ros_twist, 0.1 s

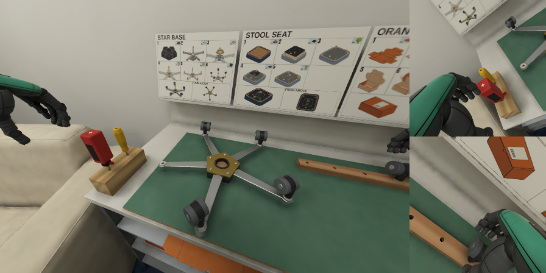R 532 -652 142, -6 3 -100, 97 -25 -7, 64, tips 15 7 124, 21 87 126, 4 86 126, -13 87 122, -28 89 109. L 461 364 283, -1 0 -100, -98 20 1, 62, tips 15 -8 124, 21 -85 126, 4 -85 125, -12 -86 122, -27 -88 109. Base. Head 0 20. Camera 191 0 436, 84 0 -54, 0 -100 0

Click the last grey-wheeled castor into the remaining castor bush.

right_twist: {linear: {x: 0.023, y: -0.123, z: -0.068}, angular: {x: -0.02, y: -0.03, z: -0.11}}
right_gripper: {position: 0.064}
right_thumb: {thumb_x: 0.000, thumb_y: 0.000, thumb_z: 0.000}
right_index: {index_x: 0.000, index_y: 0.000, index_z: 0.000}
right_middle: {middle_x: 0.000, middle_y: 0.000, middle_z: 0.000}
right_ring: {ring_x: 0.000, ring_y: 0.000, ring_z: 0.000}
right_little: {little_x: 0.000, little_y: 0.000, little_z: 0.000}
left_twist: {linear: {x: 0.000, y: 0.000, z: 0.000}, angular: {x: 0.00, y: 0.00, z: 0.00}}
left_gripper: {position: 0.062}
left_thumb: {thumb_x: 0.000, thumb_y: 0.000, thumb_z: 0.000}
left_index: {index_x: 0.000, index_y: 0.000, index_z: 0.000}
left_middle: {middle_x: 0.000, middle_y: 0.000, middle_z: 0.000}
left_ring: {ring_x: 0.000, ring_y: 0.000, ring_z: 0.000}
left_little: {little_x: 0.000, little_y: 0.000, little_z: 0.000}
cmd_vel: {linear: {x: 0.000, y: 0.000}, angular: {z: 0.00}}
head: {pan: 0.00, tilt: 0.00}
